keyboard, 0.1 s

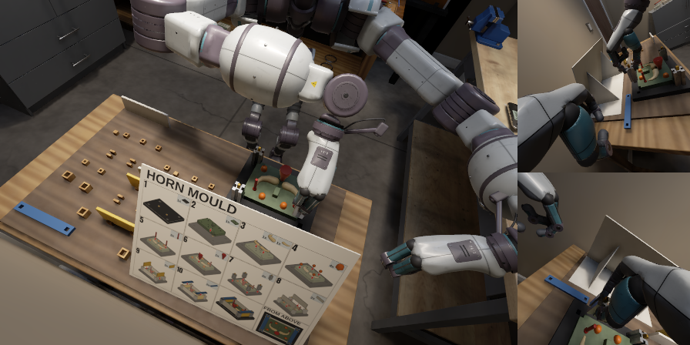R 179 540 290, -2 100 -5, -40 -5 -91, 10, tips 21 36 153, 23 77 155, 9 56 79. L 371 539 147, -13 99 0, 99 13 10, 8, tips 24 -38 133, 26 -79 135, 9 -54 93. Base. Camera 1494, 11 82 56, 99 -13 0

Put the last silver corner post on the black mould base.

R> d3 f10 s2 x10
